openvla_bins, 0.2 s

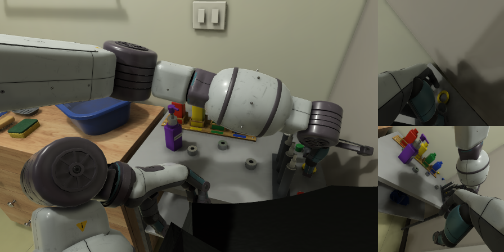R -12 186 428, 37 85 38, 68 -52 52, 50, tips 22 23 154, 30 93 155, 6 93 154. L 378 123 670, 4 81 58, -52 51 -68, 29, tips 24 -24 133, 25 -92 135, 8 -54 93. Base. Camera 1306, -2 -82 -57

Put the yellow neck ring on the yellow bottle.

128 128 128 128 128 128 107 128 128 128 128 128 128 128 128 128 128 136 133 128 128 128 62 128 128 128 128 128 128 128 128 128 128 128 128
